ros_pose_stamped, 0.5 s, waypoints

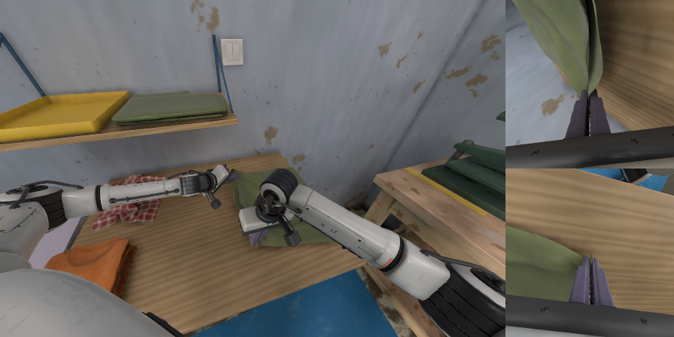R 401 152 894, 3 21 -98, -72 68 13, 3. L 625 350 904, 86 -9 -50, -38 54 -75, 3. Base. Head 26 37. Camera 148 38 1383, 72 35 -61, 44 -90 0
right_pose: {position: {x: 0.4005, y: 0.1523, z: 0.8943}, orientation: {x: -0.387, y: 0.916, z: 0.093, w: 0.053}}
right_gripper: {position: 0.0034}
left_pose: {position: {x: 0.6252, y: 0.3499, z: 0.9038}, orientation: {x: -0.392, y: 0.773, z: -0.272, w: 0.418}}
left_gripper: {position: 0.0035}
base: {forward: 0.0000, left: 0.0000, turn_left: 0.000}
head: {pan: 0.452, tilt: 0.651}

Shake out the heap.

right_pose: {position: {x: 0.4041, y: 0.1212, z: 0.8946}, orientation: {x: -0.351, y: 0.930, z: 0.089, w: 0.057}}
right_gripper: {position: 0.0033}
left_pose: {position: {x: 0.6445, y: 0.3005, z: 0.9044}, orientation: {x: -0.360, y: 0.788, z: -0.288, w: 0.407}}
left_gripper: {position: 0.0051}
base: {forward: 0.0068, left: 0.0001, turn_left: 0.082}
head: {pan: 0.447, tilt: 0.647}
